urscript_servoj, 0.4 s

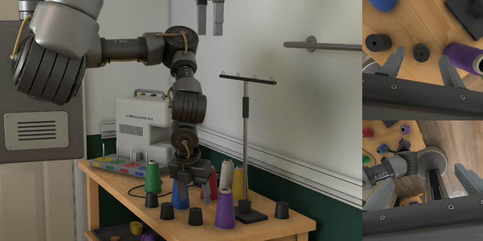R joints 158 -11 -135 83 -28 72 -161, 456 26 539, 0 0 -100, 0 -100 0, 110. L joints 95 6 -128 112 -70 -18 62, 466 167 76, 23 25 -94, 73 -69 0, 63. Torso joints 788. Base. Camera 39 -1218 544, 26 95 -17, 96 -27 0
servoj([2.7579, -0.1901, -2.3523, 1.4471, -0.4827, 1.2578, -2.8067]) # right
rq_move(0) # right
servoj([1.6623, 0.0983, -2.2383, 1.9478, -1.2294, -0.3135, 1.0850]) # left
rq_move(109) # left
set_torso([0.788])
set_base([0.000, 0.000, 0.0000])

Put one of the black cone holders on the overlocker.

servoj([2.7570, -0.1909, -2.3524, 1.4460, -0.4826, 1.2584, -2.8066]) # right
servoj([1.6459, 0.0978, -2.2451, 1.9342, -1.2224, -0.3279, 1.0744]) # left
